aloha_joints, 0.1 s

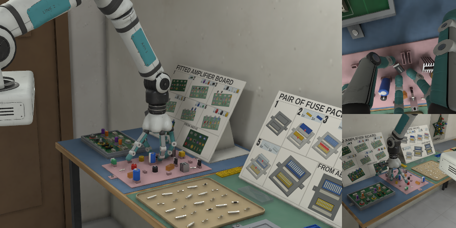R joints -28 58 91 0 31 75, 556 266 18, 0 -1 -100, 69 -72 0, 35, tips 0 -26 147, 109 -36 132, 15 20 146, -15 21 146, -112 -36 130. Torso joints 761. Base. Camera 214 -1444 650, 21 94 -27, 98 -22 0
[-0.492, 1.008, 1.591, -0.007, 0.543, 1.302, 0.22, 0.000, -0.026, 0.147, 0.109, -0.036, 0.132, 0.015, 0.020, 0.146, -0.015, 0.021, 0.146, -0.112, -0.036, 0.130, 0.761, 0.000, 0.000, 0.000]

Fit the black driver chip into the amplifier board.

[-0.492, 1.015, 1.587, -0.007, 0.538, 1.302, 0.22, 0.000, -0.026, 0.147, 0.111, -0.037, 0.130, 0.015, 0.020, 0.146, -0.015, 0.020, 0.147, -0.112, -0.036, 0.129, 0.761, 0.000, 0.000, 0.000]
